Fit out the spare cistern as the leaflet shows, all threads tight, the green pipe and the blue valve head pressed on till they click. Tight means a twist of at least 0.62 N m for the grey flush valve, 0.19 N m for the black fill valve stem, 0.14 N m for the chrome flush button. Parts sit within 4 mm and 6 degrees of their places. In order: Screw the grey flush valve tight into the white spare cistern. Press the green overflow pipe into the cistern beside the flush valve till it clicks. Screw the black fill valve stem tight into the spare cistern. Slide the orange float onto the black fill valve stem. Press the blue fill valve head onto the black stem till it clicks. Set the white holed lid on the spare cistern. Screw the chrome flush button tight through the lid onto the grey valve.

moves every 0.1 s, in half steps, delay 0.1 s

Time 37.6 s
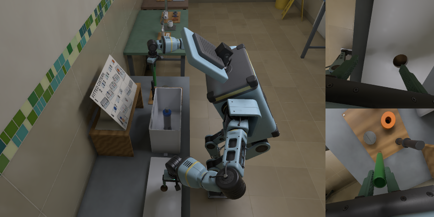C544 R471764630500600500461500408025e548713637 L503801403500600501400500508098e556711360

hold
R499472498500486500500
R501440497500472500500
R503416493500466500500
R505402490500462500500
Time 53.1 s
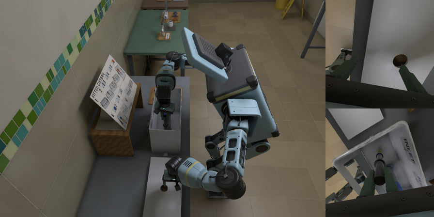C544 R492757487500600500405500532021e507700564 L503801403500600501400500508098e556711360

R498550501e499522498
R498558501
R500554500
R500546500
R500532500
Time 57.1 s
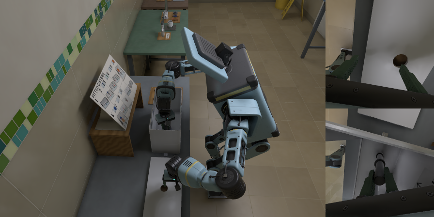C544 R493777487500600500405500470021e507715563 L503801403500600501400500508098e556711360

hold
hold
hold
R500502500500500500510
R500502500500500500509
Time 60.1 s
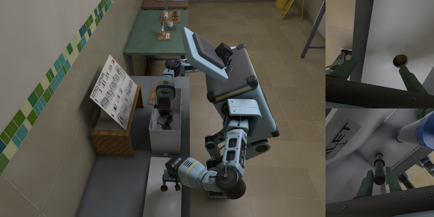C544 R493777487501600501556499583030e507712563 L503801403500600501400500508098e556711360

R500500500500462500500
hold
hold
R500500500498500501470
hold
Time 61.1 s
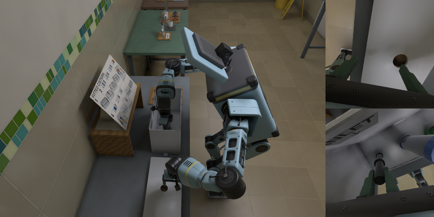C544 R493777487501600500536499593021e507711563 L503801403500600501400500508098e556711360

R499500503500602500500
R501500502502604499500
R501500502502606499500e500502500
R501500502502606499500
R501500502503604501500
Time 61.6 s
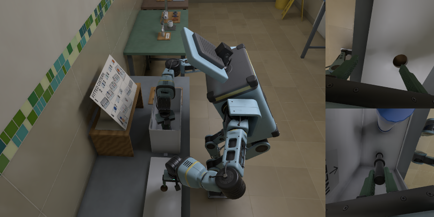C544 R493777487501600500597499523021e507712563 L503801403500600501400500508098e556711360

R501500502502604499500e500500496
R501500502502606499500
R501500502502606499500
R502500503502604499500e500502500
R502500503502604499500
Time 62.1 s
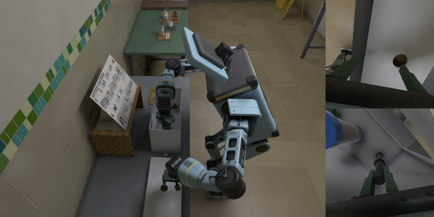C544 R493777487500600499572499430021e507713563 L503801403500600501400500508098e556711360

R501500502503604498500
R503500501503606498500e501502497
R504500502502604499500
R503500501502604499500
R503500501503604498500e500502493
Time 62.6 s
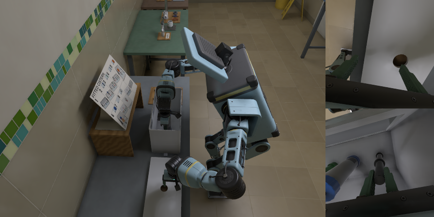C544 R493777487500600499491499400021e507714563 L503801403500600501400500508098e556711360

R503500501501604497500
R503500501501604497500
R503500501501604497500e500500496
R503502501501606497500
R503502501501580497500
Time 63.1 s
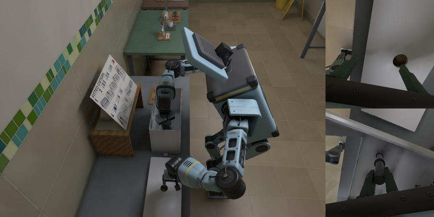C544 R493777488500600500407500462021e507715563 L503801403500600501400500508098e556711360

R502500499501538497500
R502500499501510497500
hold
hold
R502500499501500497510
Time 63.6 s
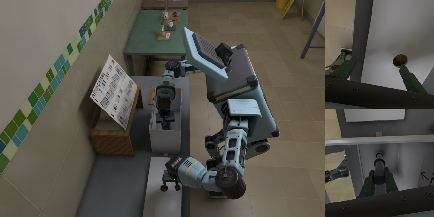C544 R493777488500600500401500488021e507715563 L503801403500600501400500508098e556711360

R502500499501500497509
hold
hold
R498500501500476500500
R500500500500434500500
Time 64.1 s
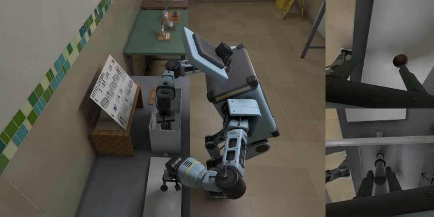C544 R493777487501600501401501486030e507716563 L503801403500600501400500508098e556711360

R500500500500406500500e500496500
R500500500499398498500
R500500500499396498500e499490503
R500500500500396500500
R500500500500396500500
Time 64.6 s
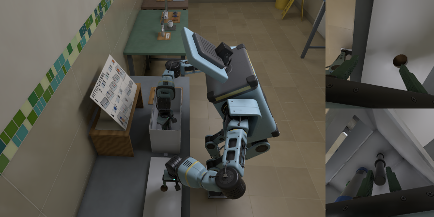C544 R493777487501600501449501414030e507714563 L503801403500600501400500508098e556711360

R500500500499394498500e500496504
R498500501499396498500
R500500500500394500500
R500500500500394500500e500494500
R500500500499396498500
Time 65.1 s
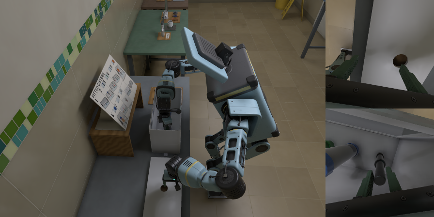C544 R493777487501600501545500411030e507714563 L503801403500600501400500508098e556711360

R500500500499396498500
R500500500500396500500e500494500
R500500500498396501500
R500500500500396500500
R500500500500394500500e499494498
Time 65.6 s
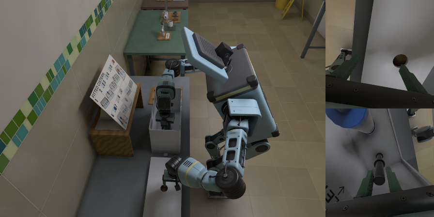C544 R493777487501600500599499489030e507713563 L503801403500600501400500508098e556711360

R500500500499396498500
R500498500499396498500
R500500500500396500500e501494502
R500500500500396500500
R500500500500396500500
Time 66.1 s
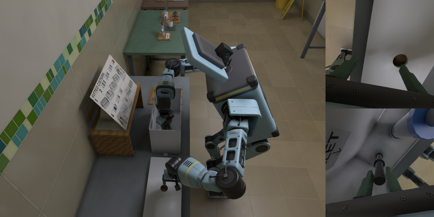C544 R493777488501600501564499577030e507712563 L503800403500600501400500508098e556711360

R500502500499420498500
R500500500499462498500
hold
hold
R500500500501500502470
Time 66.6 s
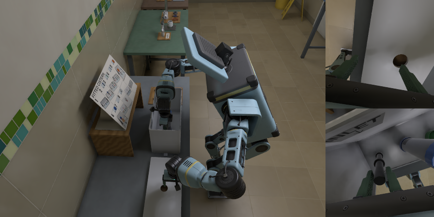C544 R493777488501600500522499598030e507712563 L503801403500600501400500508098e556711360

hold
R500500500500500500500
hold
R500500500500524500500e499492498
R500500500500566500500
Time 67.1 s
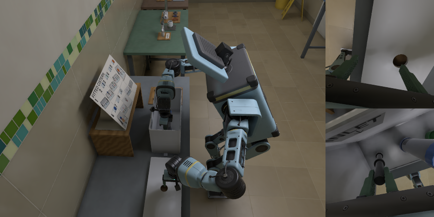C544 R493777487501600501524499597021e507712563 L503801403500600501400500508098e556711360

R500500500500594500500
R501500502500604500500
R501500502501606502500e500498500
R500500500501604502500
R501500502503604501500
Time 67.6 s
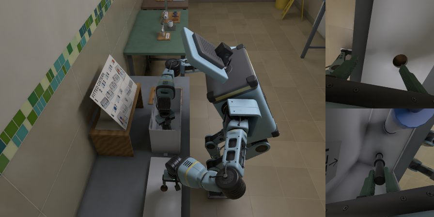C544 R493777487501600500591499542021e507712563 L503801403500600501400500508098e556711360

R501500502503604501500e500500496
R501500502503604501500
R501500502503604501500
R501500502503604501500e501500497
R501500502502606499500
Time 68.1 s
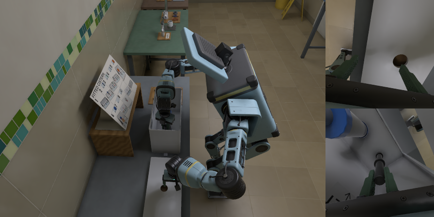C544 R493777487500600499585499447021e507713563 L503801403500600501400500508098e556711360

R501500502503606498500e500498496
R501500502503604498500
R501500502503604498500
R501500502503604498500
R503500501502606499500e501500497
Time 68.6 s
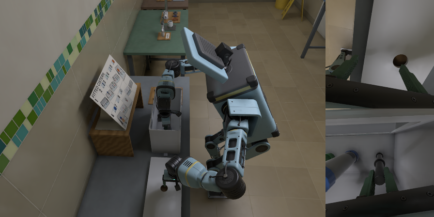C544 R493778487500600500501500400021e507714563 L503801403500600501400500508098e556711360

R503500501502606499500
R501500502502604499500
R503500501502604499500e500504496
R501500502502606499500
R501500502501606497500
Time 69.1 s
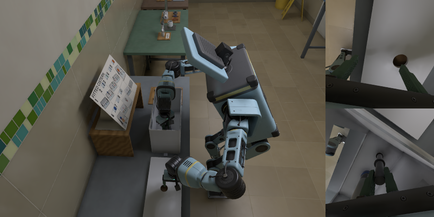C544 R493778487500600500417500445021e507715563 L503801403500600501400500508098e556711360

R501500502501580497500e500502496
R503500501502538499500
hold
R501500502501500497500
hold
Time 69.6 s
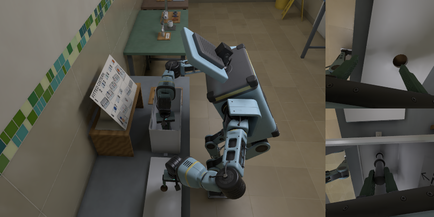C544 R493778487500600500401500489021e507716563 L503801403500600501400500508098e556711360

hold
R503500501501500497510
R503500501501500497509
hold
hold
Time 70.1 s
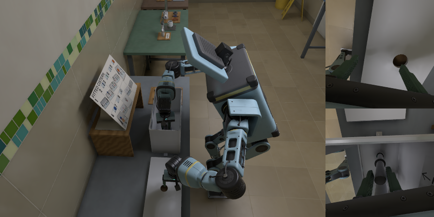C544 R493778488501600500401501489030e507716563 L503801403500600501400500508098e556711360

R499500498500476500500
R499500498500434500500
R500500500500404500500
R500500500500396500500e499488498
R498500501499396498500
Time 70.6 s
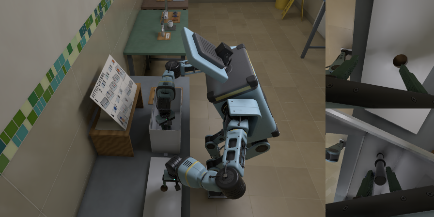C544 R493778487501600500414501448030e507716563 L503801403500600501400500508098e556711360

R498500501499396498500
R500500500500396500500
R500500500500394500500e500494500
R500500500499396498500
R500500500499396498500e499492498
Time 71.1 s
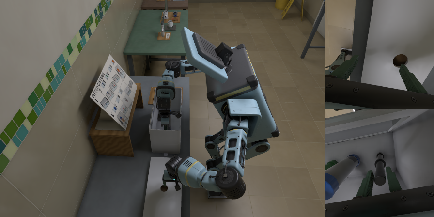C544 R493778488501600501507501400030e507714563 L503801403500600501400500508098e556711360

R500500500500396500500
R500500500498396501500
R500500500500396500500e500496500
R500500500500396500500
R500498500499396498500
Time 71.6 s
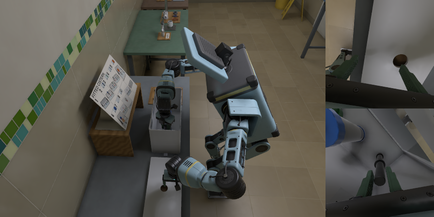C544 R493778488501600501587500451030e507713563 L503801403500600501400500508098e556711360

R500500500499396498500e500494500
R500500500500396500500
R500500500500396500500
R500500500500396500500e500496500
R500500500500396500500
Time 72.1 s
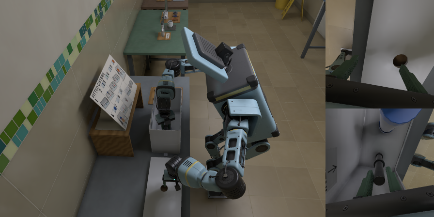C544 R493778488501600501588499547030e507712563 L503801403500600501400500508098e556711360

R500500500499396498500
R500500500499396498500e500496500
R500500500498420501500
R502500499500462500500
R500500500
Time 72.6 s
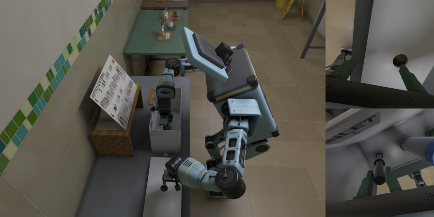C544 R493778488500600500523500597030e507711563 L503801403500600501400500508098e556711360

R500500500500500500500
R500500500498500501470
hold
hold
hold
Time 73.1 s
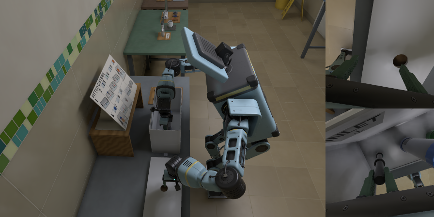C544 R493778487500600500522500598021e507711563 L503801403500600501400500508098e556711360

R500500500502524499500
R500500500502566499500
R501500502500596500500e499500498
R501500502502604499500
R501500502502604499500
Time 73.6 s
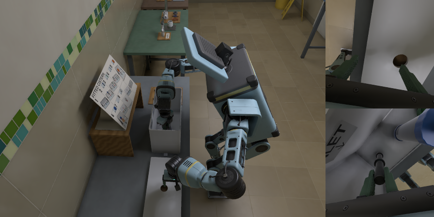C544 R493778487500600500568500573021e507712563 L503801403500600501400500508098e556711360

R501500502502604499500e500500496
R501500502502604499500
R501500502502604499500
R501500502502604499500e500502496
R501500502502604499500
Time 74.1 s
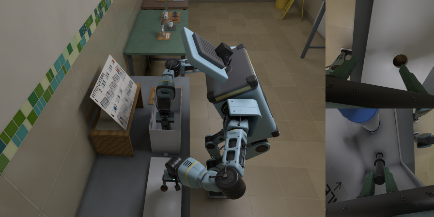C544 R493778487500600500599500483021e507713563 L503801403500600501400500508098e556711360

R501500502502604499500
R501500502502604499500e500500496
R501500502502604499500
R501502502502606499500
R501502502502606499500e501502497
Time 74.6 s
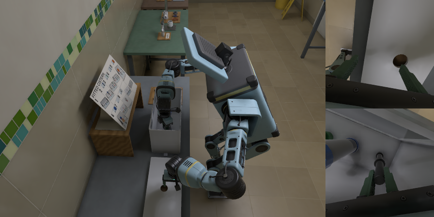C544 R493778487500600500540500408021e507713563 L503801403500600501400500508098e556711360

R503502501502604499500
R503502501502604499500
R503502501501604497500e500504500
R503502501501604497500
R503502501502606499500
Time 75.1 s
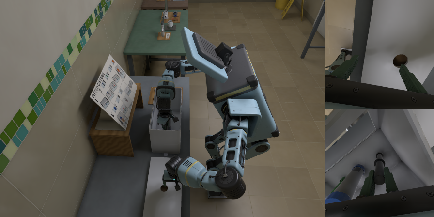C544 R493778488500600500445500417021e507714563 L503801403500600501400500508098e556711360

R503502501501606497500
R503502501501604497500e500502496
R502502499502580499500
R502502499502540499500
hold
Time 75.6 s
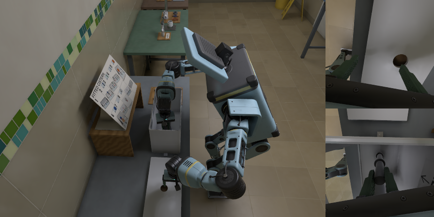C544 R493778487500600500401500485021e507715563 L503801403500600501400500508098e556711360

hold
R501502502499504498513
hold
R500500500
hold
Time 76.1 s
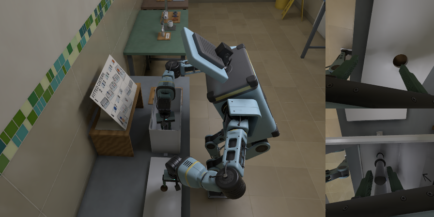C544 R493778488501600500401501488034e507716563 L503801403500600501400500508098e556711360

R500494500
R500472500
R499446503500498500506
R501424513500488500500
R502414529500478500509
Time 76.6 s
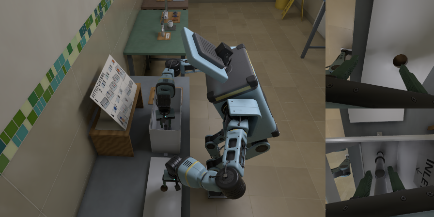C544 R493770488501600500401501487040e507713564 L503801403500600501400500508098e556711360

R501422558500474500500
R500442584500472500506e506466578
R500460599500470500500e513476593
R500472603502470499507e519488596
R500480606502472499500e527492596
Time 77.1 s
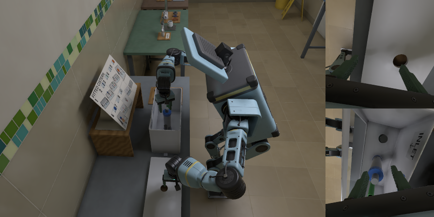C544 R493753508500600500408500461059e508703581 L503801403500600501400500508098e556711360

R501486608500472500506e534496597
R501492608500472500500e540502595
R501496608502472499507e545502588
R501496608502470499500
R501498608500470500506
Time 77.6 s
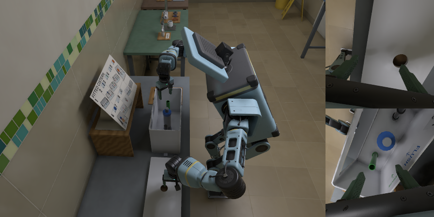C544 R493750538500600500422500438073e518703608 L503800403500600501400500508098e556711360

R502500609500472500500
R502500609502472499500
R500506606502472499500
R498512607500470500500
R499522604500470500500e571506555
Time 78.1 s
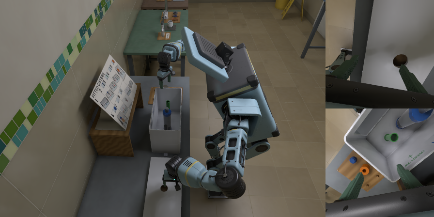C544 R494751568500600500442500419079e536705629 L503801403500600501400500508098e556710360

R501536600500472500500
R502554591500472500500
R500570580502470499500
R499582567502470499500
R498592553501472502500
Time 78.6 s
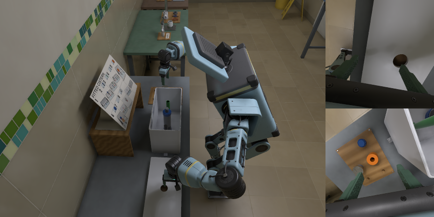C544 R494765593501600500467500406079e553710640 L503801403500600501400500508098e556711360

R498598539501472502500
R499600529500470500500
R500600519500472500500e499522498
R499594510501472502500
R498574504501474502500
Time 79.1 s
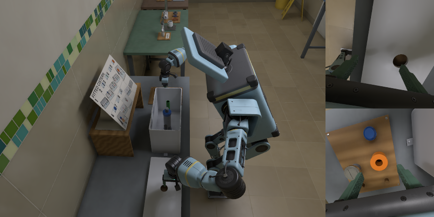C544 R494792602501600500493500400079e558717641 L503801403500600501400500508098e556711360

R499554503500476500500
R499528503500486500500
R500508500
hold
hold
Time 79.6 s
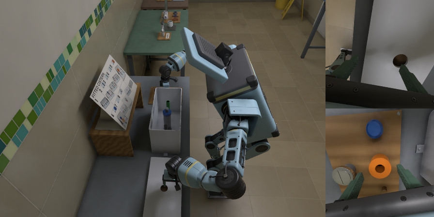C544 R494802602501600500508500400079e556721640 L503801403500600501400500508098e556711360

R500520500
R500538500500498500500
R502540499
R500530500
R500518500
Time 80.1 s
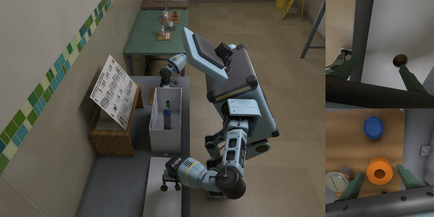C544 R494809602501600500509500400079e555724639 L503801403500600501400500508098e556711360

hold
hold
R500500500500500500475
hold
hold
